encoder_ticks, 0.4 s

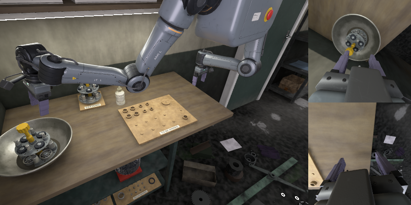R joints -19 -2 -5 107 70 -86 -65, 274 -281 914, 0 0 -100, 0 -100 0, 94. L joints 19 16 71 93 -45 -104 -107, 310 704 1109, 12 21 -97, -97 -19 -16, 62. Torso joints 652. Base. Camera -345 695 1519, 60 -53 -60, -63 -77 4
1833,2027,1991,3271,2840,1064,1304,94,2261,2224,2857,3103,1531,870,826,62,652,0,0,2048

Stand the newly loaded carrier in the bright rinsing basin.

done
